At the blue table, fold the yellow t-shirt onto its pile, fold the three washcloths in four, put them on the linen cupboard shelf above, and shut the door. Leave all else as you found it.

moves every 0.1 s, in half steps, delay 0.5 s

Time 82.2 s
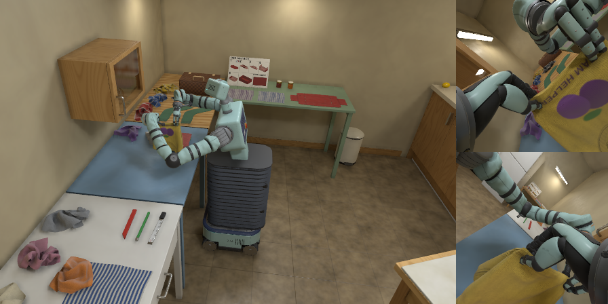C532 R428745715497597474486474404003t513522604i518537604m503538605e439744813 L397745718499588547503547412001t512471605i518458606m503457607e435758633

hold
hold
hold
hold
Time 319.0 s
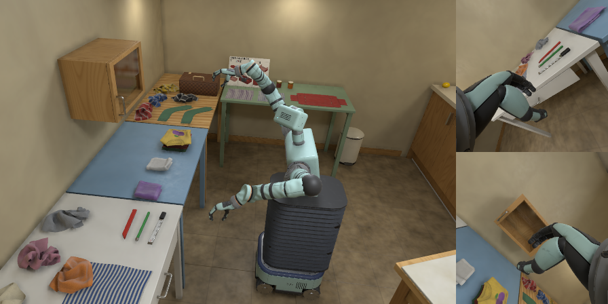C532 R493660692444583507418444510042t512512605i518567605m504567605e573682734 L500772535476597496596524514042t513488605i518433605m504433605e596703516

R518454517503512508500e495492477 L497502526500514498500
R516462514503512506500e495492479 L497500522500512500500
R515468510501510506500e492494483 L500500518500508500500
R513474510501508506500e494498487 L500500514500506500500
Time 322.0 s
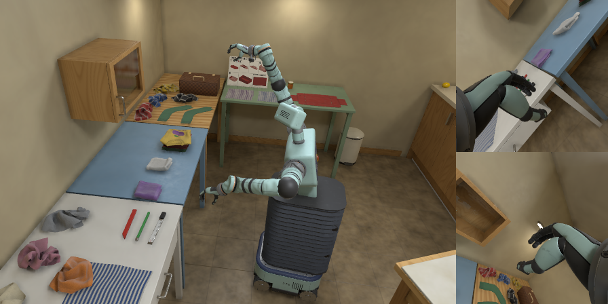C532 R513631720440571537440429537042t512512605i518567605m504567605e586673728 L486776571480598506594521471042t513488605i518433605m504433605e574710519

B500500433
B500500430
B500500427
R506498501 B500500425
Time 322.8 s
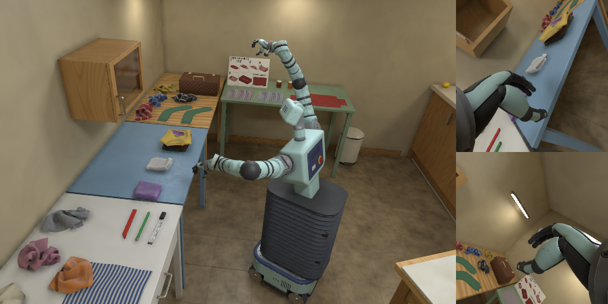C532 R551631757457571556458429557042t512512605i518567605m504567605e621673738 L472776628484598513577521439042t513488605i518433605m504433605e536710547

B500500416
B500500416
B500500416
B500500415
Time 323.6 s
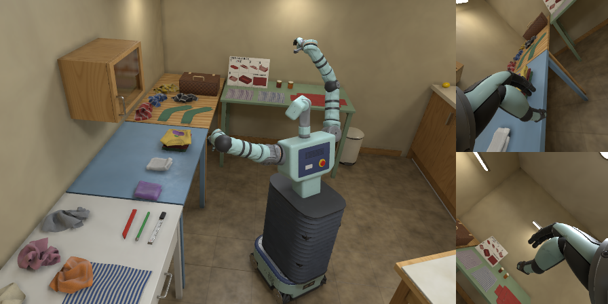C532 R619631780490571570490429570042t512512605i518567605m504567605e671673730 L488776706492598519538521410042t513488605i518433605m504433605e504710603

B500500421
B500500424
B500500426
B500500429
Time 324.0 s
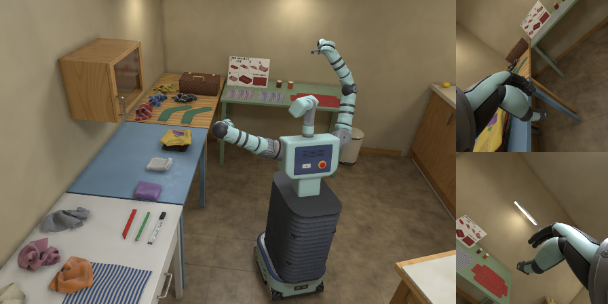C532 R657631778508571570509429570042t512512605i518567605m504567605e694673716 L510776740497598521514521403042t513488605i518433605m504433605e500710637

B500500431
B500500435
B500500439
B500500443
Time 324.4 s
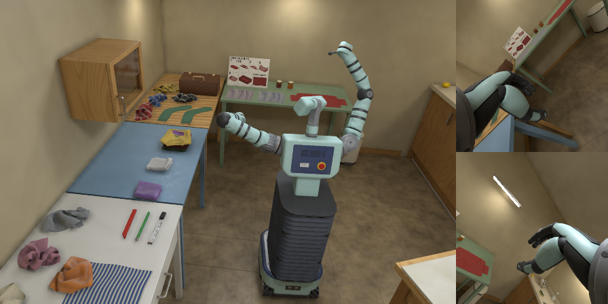C532 R690631768524571566525429566042t512512605i518567605m504567605e711673699 L538776766502598521490521403042t513488605i518433605m504433605e504710669

B500500447
B500500452
B500500456
B500500461
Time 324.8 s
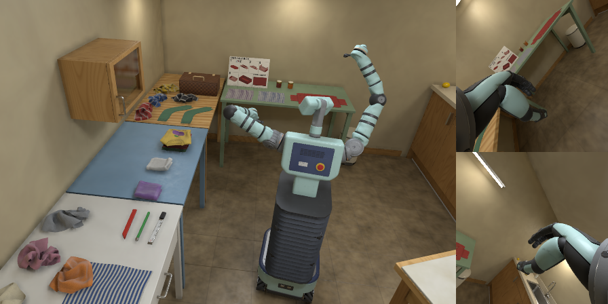C532 R716631753538571560538429560042t512512605i518567605m504567605e722673680 L567776782506598520470521407042t513488605i518433605m504433605e513710695

B500500466
B500500471
B500500476
B500500482
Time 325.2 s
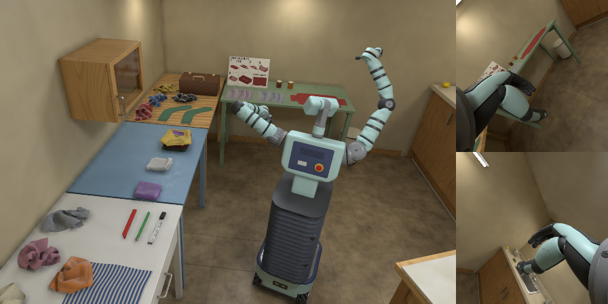C532 R733631738547571553547429553042t512512605i518567605m504567605e728673665 L591776790509598519456521413042t513488605i518433605m504433605e524710713

B500500487
B500500492
hold
hold
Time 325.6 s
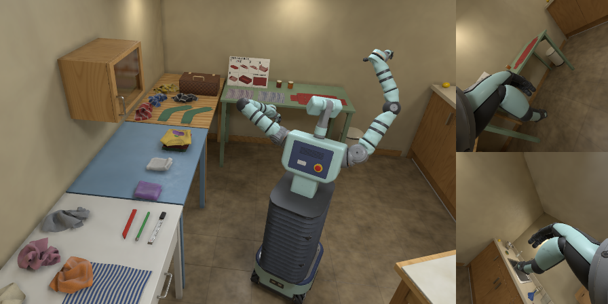C532 R743631727552571548552429548042t512512605i518567605m504567605e731673654 L607776794511598518447521418042t513488605i518433605m504433605e533710724

hold
B500500497
B500500492
B500500485
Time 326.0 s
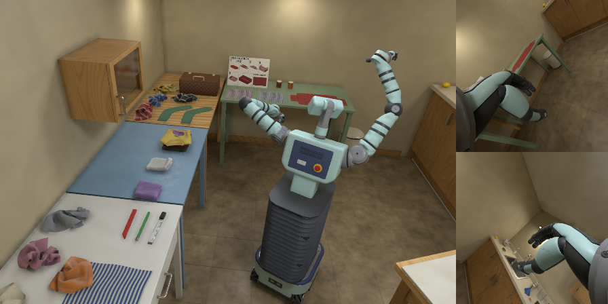C532 R746631723553571546554429546042t512512605i518567605m504567605e731673650 L612776794512598517444521420042t513488605i518433605m504433605e537710729

B500500478
B500500471
B500500465
B500500458
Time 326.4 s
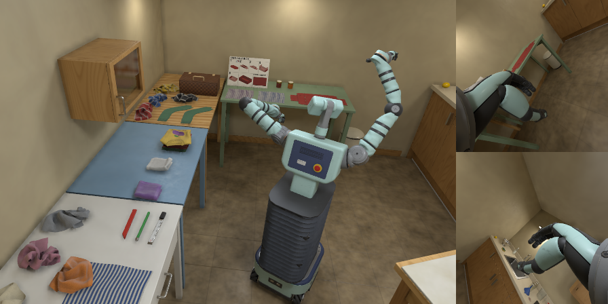C532 R746631723554571546554429546042t512512605i518567605m504567605e731673649 L613776794512598517444521420042t513488605i518433605m504433605e538710729

B500500452
B500500446
B500500441
B500500436
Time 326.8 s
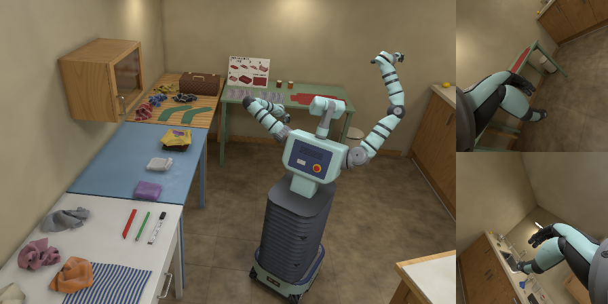C532 R752631714557571542558429541042t512512605i518567605m504567605e732673643 L625776795513598516438521424042t513488605i518433605m504433605e544710735

B500500432
B500500429
B500500425
B500500422
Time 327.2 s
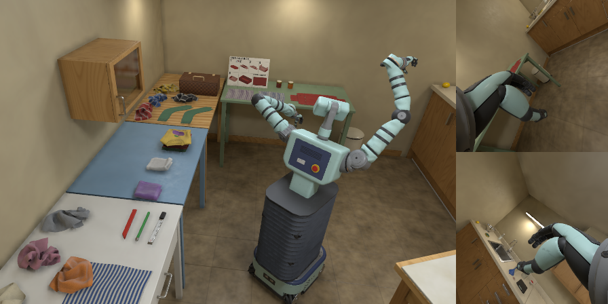C532 R763631694563571532563429532042t512512605i518567605m504567605e732673628 L649776794515598514427521435042t513488605i518433605m504433605e559710746

B500500420
B500500419
B500500418
B500500418
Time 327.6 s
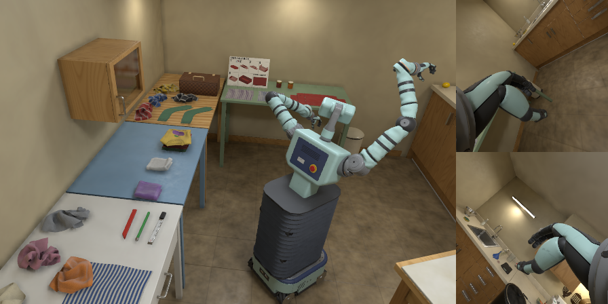C532 R772631665568571518569429518042t512512605i518567605m504567605e728673607 L682776787518598510415521452042t513488605i518433605m504433605e583710759

B500500418
B500500418
B500500420
B500500423
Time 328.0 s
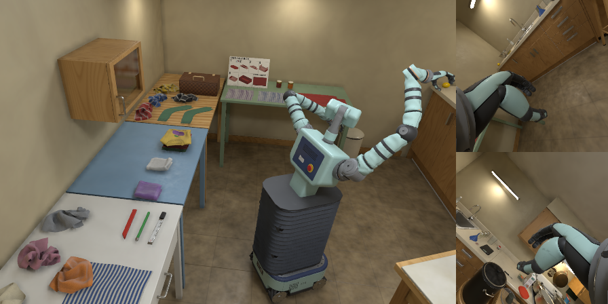C532 R774631629571571501571429500042t512512605i518567605m504567605e717673584 L718776769520598506406521474042t513488605i518433605m504433605e614710767

B500500426
B500500429
B500500432
B500500436
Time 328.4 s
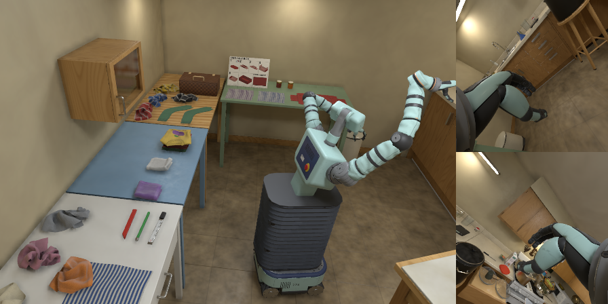C532 R768631593569571483569429483042t512512605i518567605m504567605e701673564 L748776743521598500402521499042t513488605i518433605m504433605e647710767

B500500442
B500500448
B500500453
B500500459
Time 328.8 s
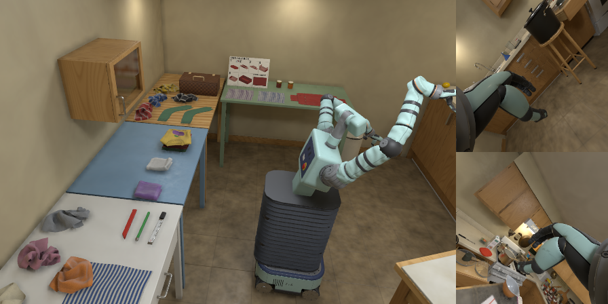C532 R754631563563571468563429468042t512512605i518567605m504567605e683673550 L769776714520598496404521521042t513488605i518433605m504433605e677710759

B500500465
B500500472
B500500479
B500500486
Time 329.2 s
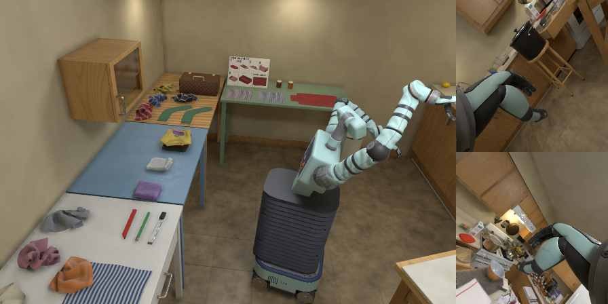C532 R740631543557571458556429457042t512512605i518567605m504567605e666673542 L780776689519598492410521537042t513488605i518433605m504433605e698710749

B500500493
hold
hold
hold
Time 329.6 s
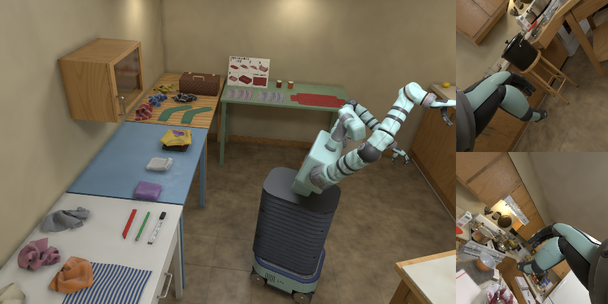C532 R730631532552571452552429452042t512512605i518567605m504567605e656673539 L785776673519598490414521546042t513488605i518433605m504433605e710710741

hold
hold
B500500501
B500500505
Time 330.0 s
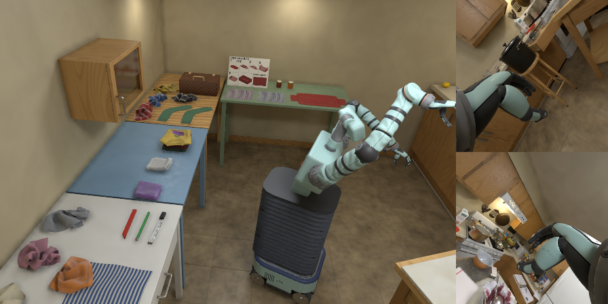C532 R728631531551571451551429451042t512512605i518567605m504567605e653673538 L786776670518598490415521548042t513488605i518433605m504433605e713710738

B500500511
B500500518
B500500523
B500500528
B500500533
B500500539
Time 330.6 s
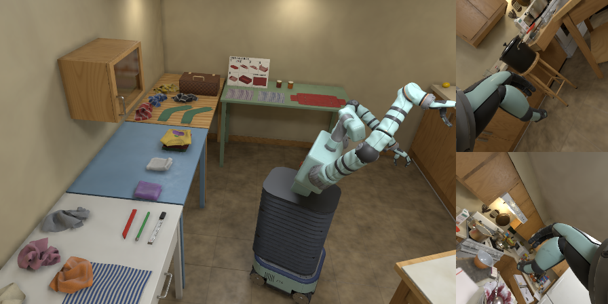C532 R728631531551571452551429451042t512512605i518567605m504567605e654673538 L785776671518598490414521547042t513488605i518433605m504433605e712710739

B500500544
B500500548
B500500553
B500500557
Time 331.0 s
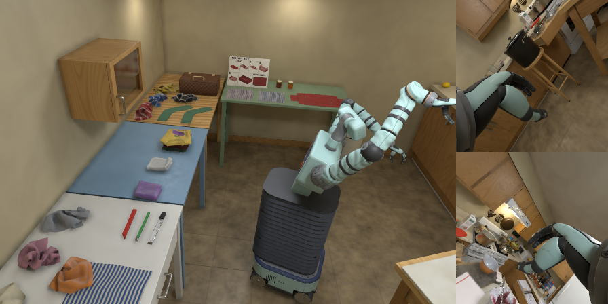C532 R735631538554571455554429455042t512512605i518567605m504567605e660673540 L783776682519598491411521541042t513488605i518433605m504433605e705710744

B500500561
B500500565
B500500569
B500500572
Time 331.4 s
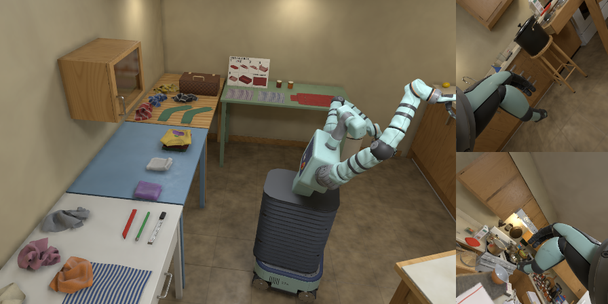C532 R747631553560571463560429462042t512512605i518567605m504567605e673673545 L775776701520598494407521529042t513488605i518433605m504433605e690710753

B500500574
B500500577
B500500579
B500500581
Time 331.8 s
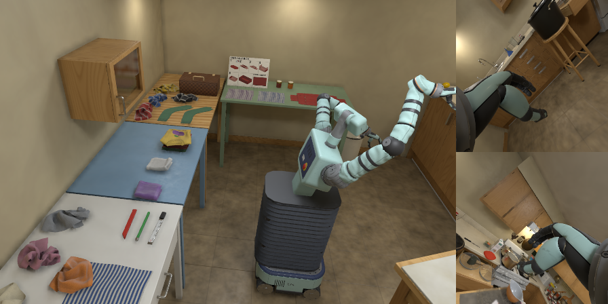C532 R761631576566571475566429474042t512512605i518567605m504567605e689673554 L761776727521598498403521511042t513488605i518433605m504433605e668710762

B500500583
B500500583
B500500584
B500500584
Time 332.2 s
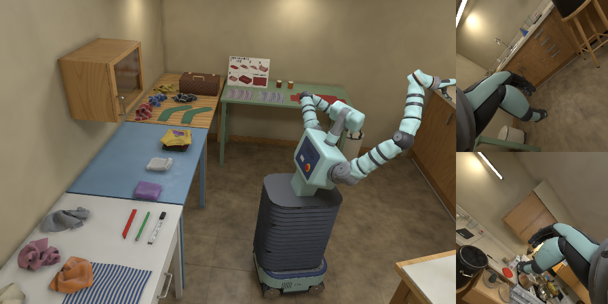C532 R772631607570571490570429490042t512512605i518567605m504567605e706673570 L737776754521598503403521489042t513488605i518433605m504433605e638710767

B500500584
B500500584
B500500583
B500500581
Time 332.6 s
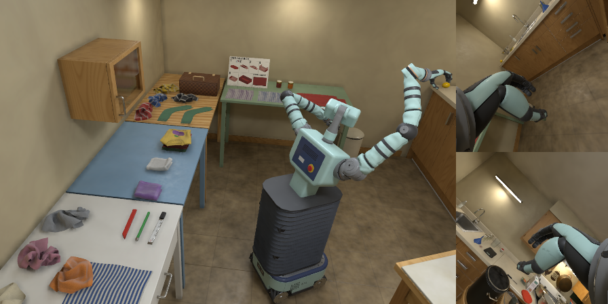C532 R774631644570571508570429508042t512512605i518567605m504567605e721673591 L704776778519598508409521465042t513488605i518433605m504433605e605710765

B500500579
B500500578
B500500575
B500500573
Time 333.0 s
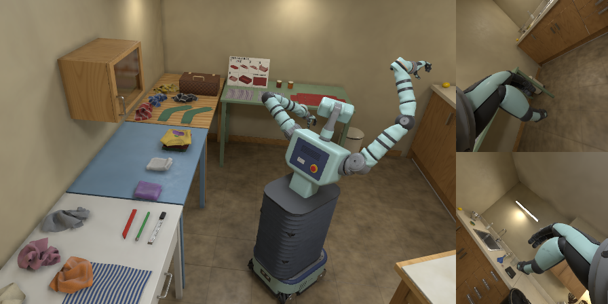C532 R768631681566571526566429526042t512512605i518567605m504567605e730673616 L665776792517598512421521442042t513488605i518433605m504433605e573710754

B500500570
B500500566
B500500563
B500500559
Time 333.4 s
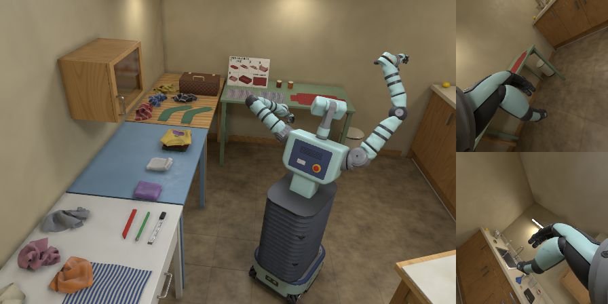C532 R753631713557571541558429541042t512512605i518567605m504567605e732673641 L626776795513598516438521425042t513488605i518433605m504433605e546710736

B500500554
B500500550
B500500545
B500500540
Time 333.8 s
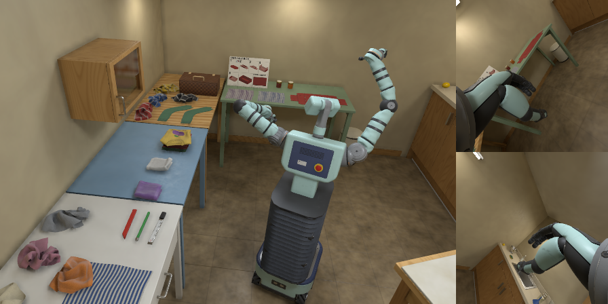C532 R733631738547571553548429553042t512512605i518567605m504567605e729673662 L592776791510598519455521413042t513488605i518433605m504433605e526710716

B500500535
B500500530
B500500525
B500500519
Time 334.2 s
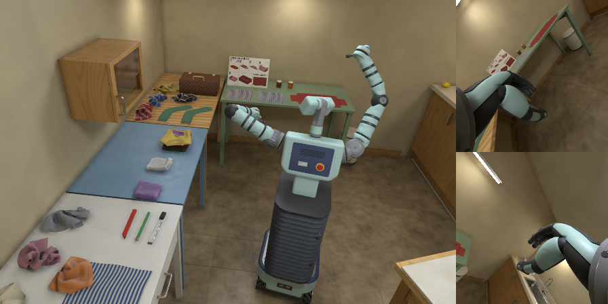C532 R715631754537571560538429560042t512512605i518567605m504567605e723673679 L566776782506598520471521407042t513488605i518433605m504433605e514710697

B500500513
B500500508
B500500504
B500500505
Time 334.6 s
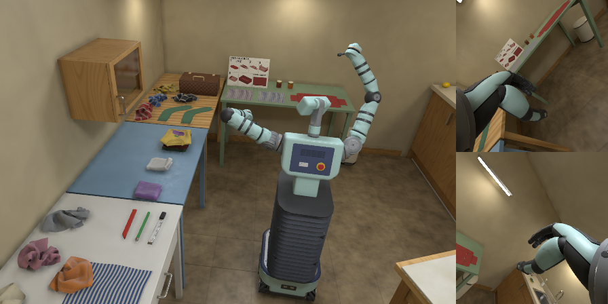C532 R701631762530571564531429564042t512512605i518567605m504567605e718673689 L550776774504598521481521404042t513488605i518433605m504433605e508710683

B500500510
B500500517
B500500524
B500500531
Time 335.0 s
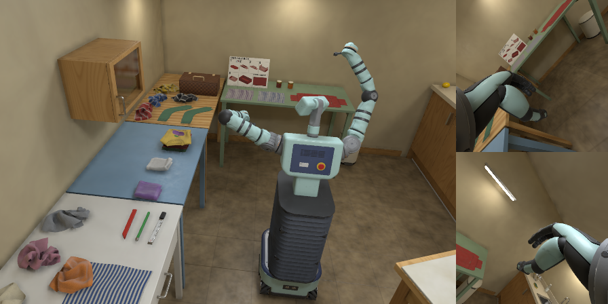C532 R695631765528571565528429565042t512512605i518567605m504567605e715673693 L544776770503598521486521403042t513488605i518433605m504433605e506710678

B500500537
B500500543
B500500548
B500500554
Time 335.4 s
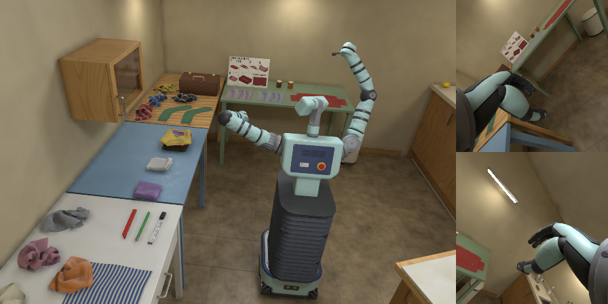C532 R692631767525571566526429566042t512512605i518567605m504567605e713673695 L540776767502598521489521403042t513488605i518433605m504433605e505710674

B500500559
B500500564
B500500568
B500500571
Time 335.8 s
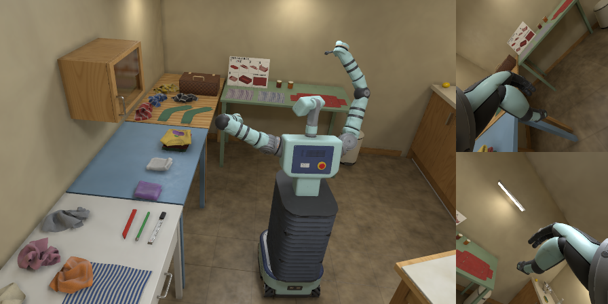C532 R677631773518571568519429568042t512512605i518567605m504567605e706673704 L526776756500598521500521402042t513488605i518433605m504433605e502710660

B500500574
B500500577
B500500580
B500500581
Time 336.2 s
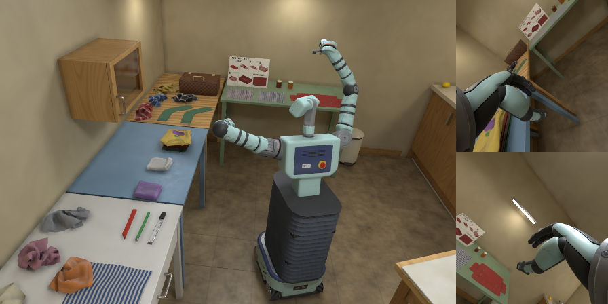C532 R651631779505571570506429571042t512512605i518567605m504567605e693673717 L507776736496598521517521404042t513488605i518433605m504433605e500710636

B500500582
B500500583
B500500584
B500500583
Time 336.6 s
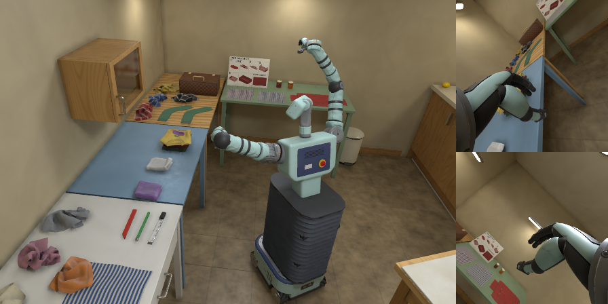C532 R619631780489571570490429570042t512512605i518567605m504567605e673673729 L487776705492598519538521410042t513488605i518433605m504433605e503710607

B500500581
B500500579
B500500577
B500500575
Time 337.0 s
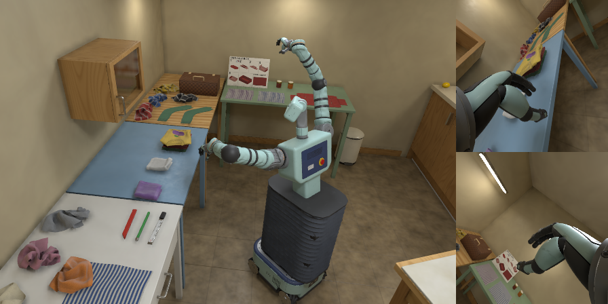C532 R583631773472571565472429565042t512512605i518567605m504567605e649673737 L475776667487598516560521423042t513488605i518433605m504433605e515710576

B500500572
B500500568
B500500564
B500500559
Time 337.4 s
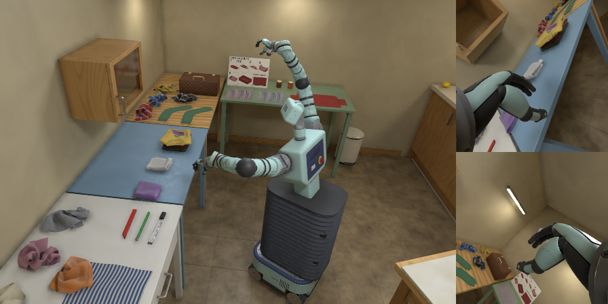C532 R550631756457571556457429556042t512512605i518567605m504567605e623673738 L472776627483598513577521440042t513488605i518433605m504433605e534710549

B500500554
B500500549
B500500544
B500500537
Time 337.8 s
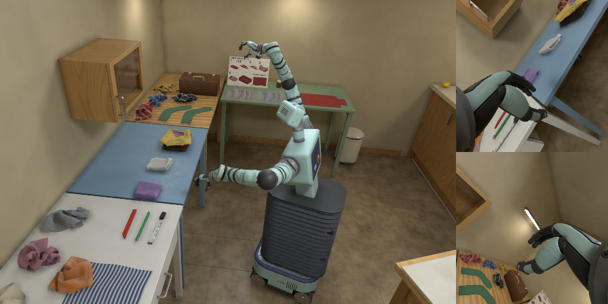C532 R526631736446571545446429545042t512512605i518567605m504567605e601673734 L479776592481598509589521459042t513488605i518433605m504433605e556710529

B500500531
B500500525
B500500518
B500500511
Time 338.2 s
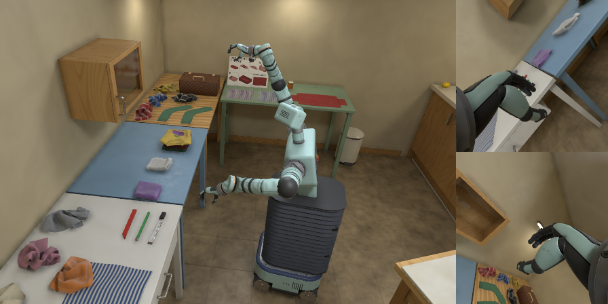C532 R511631716439571535439429536042t512512605i518567605m504567605e585673727 L488776567480598505594521474042t513488605i518433605m504433605e575710518

hold
B505501501
B514503500
B524505500
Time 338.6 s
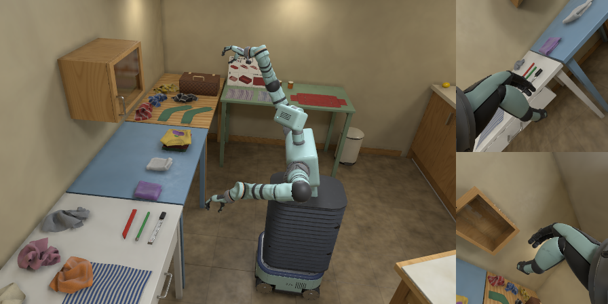C532 R503631704436571529435429529042t512512605i518567605m504567605e576673722 L496776553479598503596521484042t513488605i518433605m504433605e587710513

B533507500
B542508500
B550509500
B555511500
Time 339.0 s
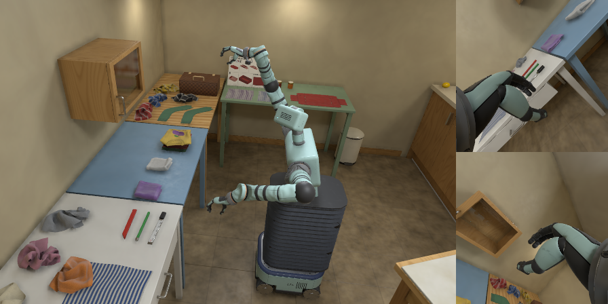C532 R502631701435571527435429528042t512512605i518567605m504567605e574673721 L498775550479598503597521486042t513488605i518433605m504433605e589710512

B559512499
B561512499
B562512500
B560512500
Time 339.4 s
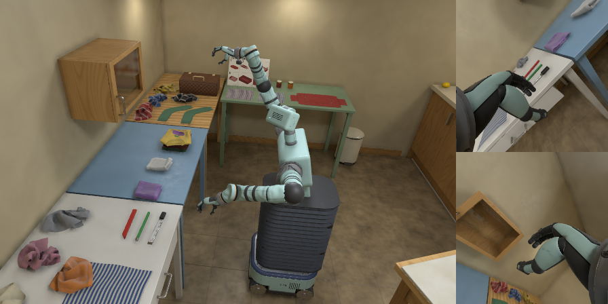C532 R487631700435571527435429528042t512512605i518567605m504567605e559673720 L483776549479598503597521486042t513488605i518433605m504433605e575710511

B557512500
B552511500
B546509500
B538507500
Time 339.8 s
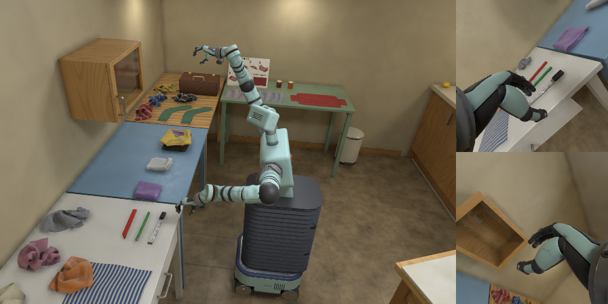C532 R461631697435571527435429528042t512512605i518567605m504567605e533673717 L457776546479598503597521486042t513488605i518433605m504433605e549710508

B529506500
B519504500
B508501500
hold
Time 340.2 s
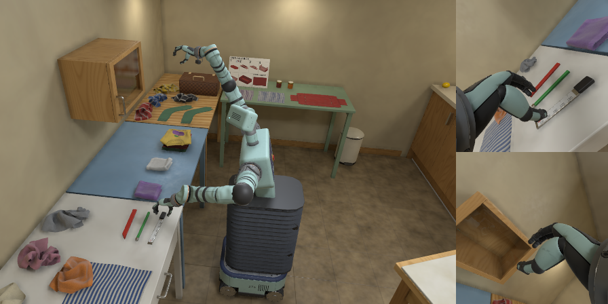C532 R435631695435571527435430528042t512512605i518567605m504567605e508673715 L431776544480598503597521486042t513488605i518433605m504433605e523709506

hold
hold
hold
hold
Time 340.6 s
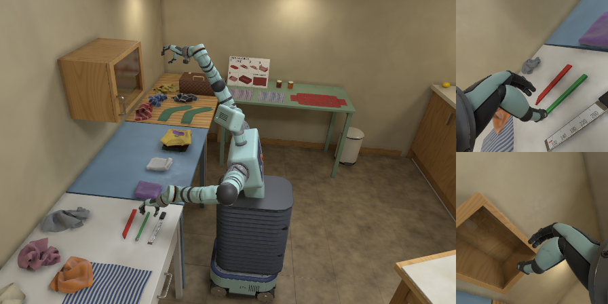C532 R421631694435571527435430528042t512512605i518567605m504567605e495673714 L417776542480598503597521486042t513488605i518433605m504433605e510709505

hold
hold
hold
hold
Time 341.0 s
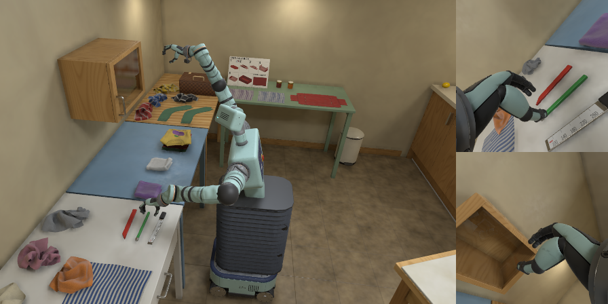C532 R423630694435571527435429528042t512512605i518567605m504567605e494673714 L418775543479598503597521486042t513488605i518433605m504433605e509709505

R502500502502500500500t500499500i500502500m500501500
R498504500504498501500
R498508498506496501500i500501500
R501512494508496499500
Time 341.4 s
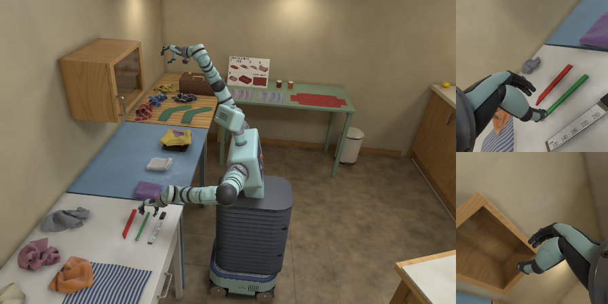C532 R421631693435571527435430528042t512512605i518567605m504567605e494673713 L417776542479598503597521486042t513488605i518433605m504433605e509710505

R499518492512494500500
R497522492514492500500
R493528489518490498500
R490534485520488499500
